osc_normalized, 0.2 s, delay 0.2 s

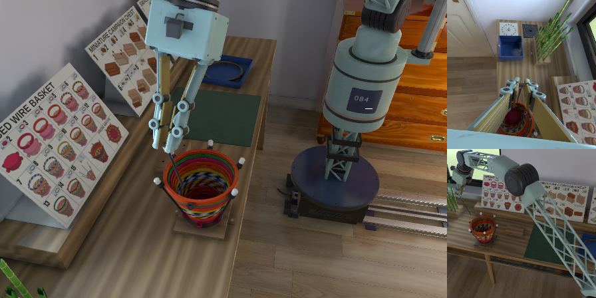R 1021 -554 432, 43 -14 -89, -19 -98 6, 13. Base. Camera 1506 -341 859, -74 -15 -66, -20 98 0

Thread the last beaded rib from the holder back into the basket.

[0.001, 0.022, -0.103, -0.001, 0.010, -0.007, 1.00, 0.000, 0.000, 0.000]
